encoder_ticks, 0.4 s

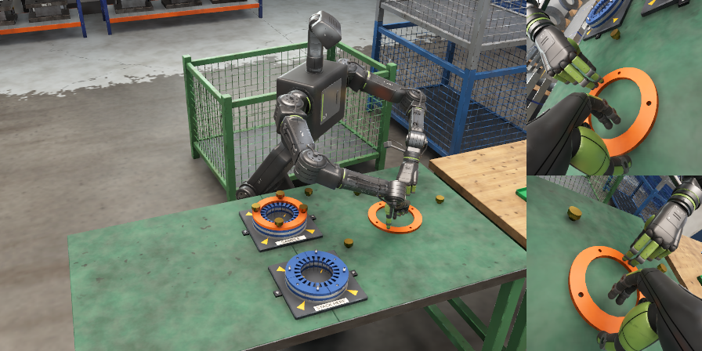R joints 77 48 -96 81 123 -62 -82, 470 -199 46, -1 1 -100, -18 98 2, 47, tips 15 15 124, 24 78 125, 6 77 125, -9 40 66, -21 39 59. L joints 68 27 -88 96 76 -48 -14, 440 -29 42, 3 0 -100, -16 99 0, 46, tips 15 -16 124, 24 -77 126, 6 -77 125, -10 -40 66, -22 -40 59. Torso joints 445. Base. Camera 977 -1740 1217, -48 70 -53, 83 56 -1
2924,2594,951,2967,3450,1340,1116,47,15,15,124,24,78,125,6,77,125,-9,40,66,-21,39,59,2819,2353,1051,3140,2916,1506,1885,46,15,-16,124,24,-77,126,6,-77,125,-10,-40,66,-22,-40,59,445,0,0,2048

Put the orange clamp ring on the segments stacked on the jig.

2908,2582,936,2941,3460,1356,1088,47,15,15,124,23,77,125,6,77,125,-9,40,66,-21,39,59,2798,2346,1050,3114,2927,1522,1866,46,15,-16,124,24,-77,126,6,-77,125,-10,-41,66,-21,-40,59,446,0,0,2048
